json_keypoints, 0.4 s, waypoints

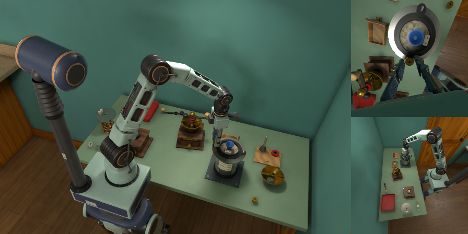R 381 -335 215, 0 1 -100, -89 -46 0, 34. Base. Camera -604 -461 1274, 69 24 -68, 33 -94 1
{"arm": {"points": [380.9, -335.4, 335.0, 404.8, -321.9, 215.1, 356.6, -347.2, 215.0]}, "base": [0.0, 0.0, 0.000]}

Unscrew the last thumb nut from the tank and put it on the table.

{"arm": {"points": [382.0, -334.2, 334.5, 406.5, -344.2, 214.4, 356.2, -323.1, 214.7]}, "base": [-0.1, -0.7, 0.000]}
